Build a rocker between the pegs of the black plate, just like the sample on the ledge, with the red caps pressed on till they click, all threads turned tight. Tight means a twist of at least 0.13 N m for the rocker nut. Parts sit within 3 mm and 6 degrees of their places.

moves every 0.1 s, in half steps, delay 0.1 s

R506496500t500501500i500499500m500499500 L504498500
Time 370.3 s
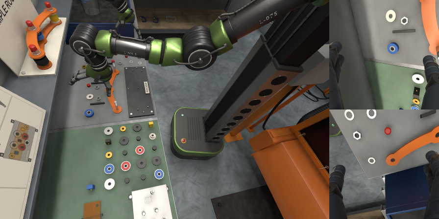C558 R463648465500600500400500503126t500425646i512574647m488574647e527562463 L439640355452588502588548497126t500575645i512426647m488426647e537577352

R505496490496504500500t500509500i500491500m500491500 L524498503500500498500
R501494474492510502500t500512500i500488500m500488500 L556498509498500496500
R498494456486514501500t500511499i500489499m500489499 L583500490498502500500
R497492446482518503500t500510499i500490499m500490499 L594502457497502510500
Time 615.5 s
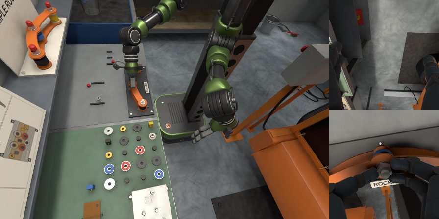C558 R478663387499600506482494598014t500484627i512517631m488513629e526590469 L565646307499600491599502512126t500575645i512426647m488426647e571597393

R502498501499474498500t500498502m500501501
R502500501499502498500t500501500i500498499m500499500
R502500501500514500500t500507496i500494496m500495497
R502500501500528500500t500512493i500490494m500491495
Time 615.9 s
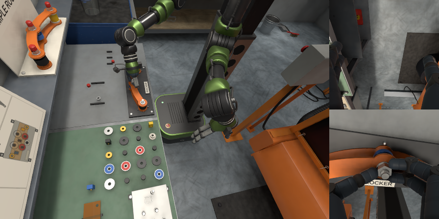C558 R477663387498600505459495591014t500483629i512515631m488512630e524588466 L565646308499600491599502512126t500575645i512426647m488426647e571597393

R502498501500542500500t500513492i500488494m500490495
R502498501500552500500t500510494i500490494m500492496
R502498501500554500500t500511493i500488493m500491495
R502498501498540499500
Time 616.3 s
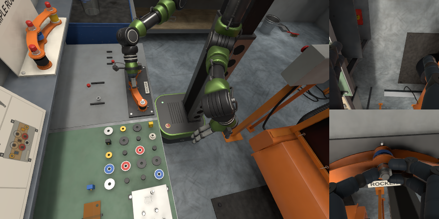C558 R477663387499600506480494598010t500486627i512514631m488510629e526589468 L565647307499600491599502512126t500575645i512426647m488426647e571597393

R502498501498522499500
hold
hold
R501498502
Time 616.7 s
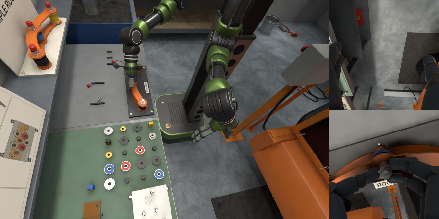C558 R477663386500600506497494600010t500486627i512515631m488510629e527590469 L565646308499600491599502512126t500575645i512426647m488426647e571597393

Rt500509495i500490494m500493496
R501498502500496500500t500503498i500496498m500497499
R501498502500490500500t500499500i500501500m500501500
R501498502500486500500t500498500i500502500m500502500
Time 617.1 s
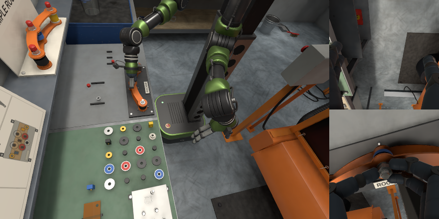C558 R477663386500600506496494600010t500485627i512515631m488510629e527590469 L565646307499600491599502512126t500575645i512426647m488426647e571597393

R499496502500486500500t500500499i500501500m500500499
R496476505500498500500t500499500i500501500m500501500
R496454507500508500500t500494500i500505500m500508500
R493454508500498500500t500492502m500511501
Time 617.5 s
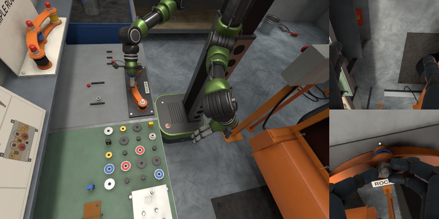C558 R477661387500600506490494599015t500483627i512517631m488513630e527590469 L565647307499600491599502512126t500575645i512426647m488426647e571597393

R495470511501478498500t500495502
R492486512499456498500m500504501
R488490513498442499500
R483492516498432499500
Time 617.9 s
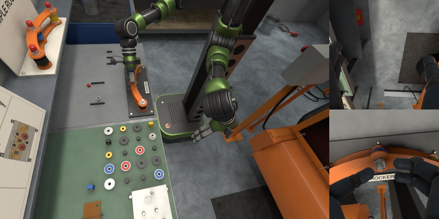C558 R476656388500600506479494598028t500477629i512522631m488522630e526590470 L565646307499600491599502512126t500575645i512426647m488426647e571597393

R480492519500424500500
R477494522501418498500
R477494522501416498500
R477492522499416498500
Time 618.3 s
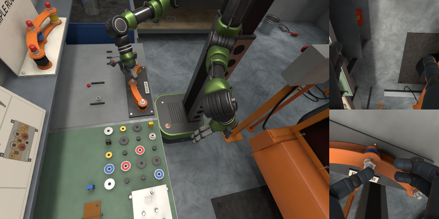C558 R471655392497600504433495574028t500477629i512522631m488522631e520587466 L565646307499600491599502512126t500575645i512426647m488426647e571597393

R477492522499416498500
R477492522498414499500
R475494522500414500500
R470494516499416504500
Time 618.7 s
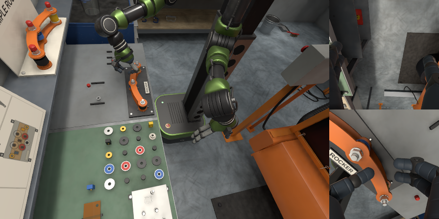C558 R467654395496600502407496535028t500477629i512522631m488522631e513582461 L565646307499600491599502512126t500575645i512426647m488426647e571597393

R462496508496416507500
R458498502495416511500
R454500499494416515500
R458500500496418515500
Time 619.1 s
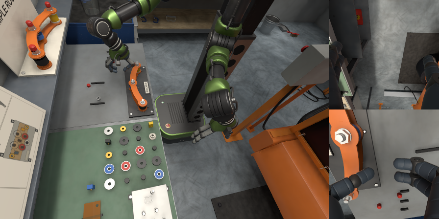C558 R459653396491600495403491477028t500477629i512522631m488522631e507576456 L565646307499600491599502512126t500575645i512426647m488426647e571597393

R463498506498416514500
R469496512501416511500
R474494517504416507500
R481492522509416505500
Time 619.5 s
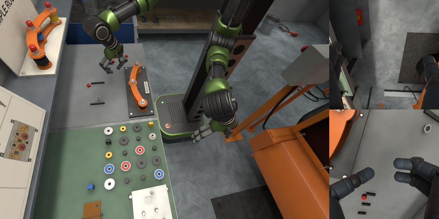C558 R452653397488599488429483432028t500477629i512522631m488522631e504572452 L565646307499600491599502512126t500575645i512426647m488426647e571597393

R486490527512416503500
R492488535515416500500
R498488543516416496500
R501486546518416495500
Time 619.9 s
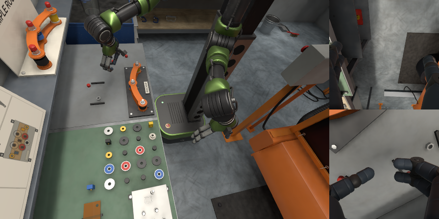C558 R449652402493599490474489404028t500477629i512522631m488522631e506573452 L565647307499600491599502512126t500575645i512426647m488426647e571597393

R499486546517418492500
R493488540514418496500
R485492531507416498500
R480494525502414501500
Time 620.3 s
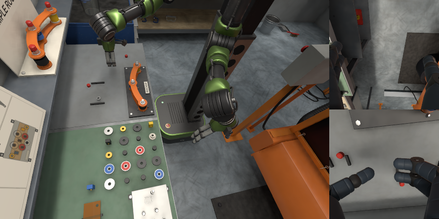C558 R448650409500600498526498403028t500477629i512522631m488522631e510578456 L565646307499600491599502512126t500575645i512426647m488426647e571597393

R478494525502414501500
R476494524501414502500
R477494522501416502500
R477494522499416502500
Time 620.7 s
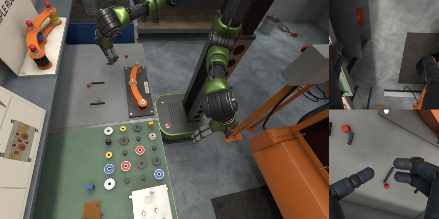C558 R445649413501600499567498426028t500477629i512522631m488522631e515584463 L565646307499600491599502512126t500575645i512426647m488426647e571597393

R477494522499416502500
R479494523499418502500
R479494521499424502500
R482494520499434502500
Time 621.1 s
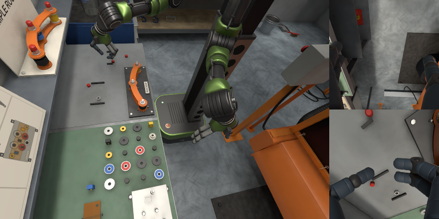C558 R440648416501600500595499470028t500477629i512522631m488522631e519588471 L565646307499600491599502512126t500575645i512426647m488426647e571597393

R485494516499442502500
R488496513499452502500
R490496512498462501500
R495498509498476501500
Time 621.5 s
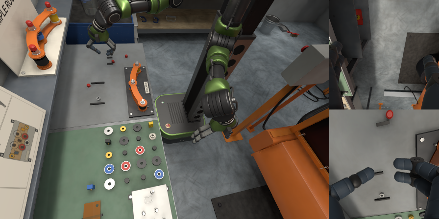C558 R437647419501600500600499508028t500477629i512522631m488522631e521590475 L565646307499600491599502512126t500575645i512426647m488426647e571597393

hold
hold
hold
B500501500
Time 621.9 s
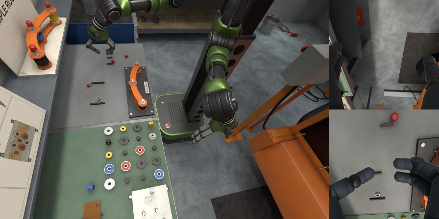C558 R436647420500600500598500519028t500477629i512522631m488522631e521591477 L565646307499600491599502512126t500575645i512426647m488426647e571597393

B501506500
B504516500
B507528500
B510539501
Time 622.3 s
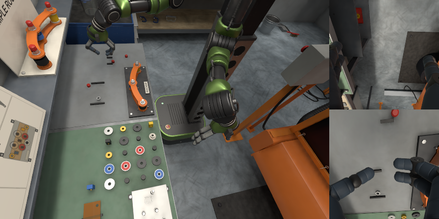C558 R436647418500600499598500518028t500477629i512522631m488522631e521591474 L565646305499600491599502512126t500575645i512426647m488426647e571597390

B512547501
B513552501
B514554501
B514552501
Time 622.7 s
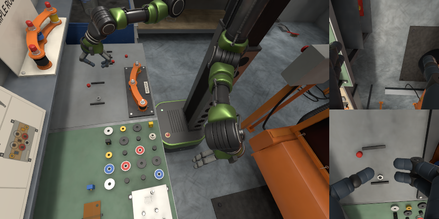C558 R435647393500600500598500519028t500477629i512522631m488522631e520591453 L564647280499600491599502512126t500575645i512426647m488426647e570597370

B512548500
B510541500
B508532500
B505521501
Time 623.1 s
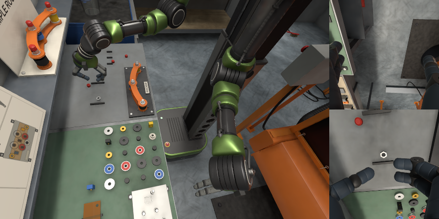C558 R434647372500600500598500519028t500477629i512522631m488522631e519591432 L563647260499600492599502512126t500575645i512426647m488426647e569597348

B502509501
hold
hold
R501524504 B500500500
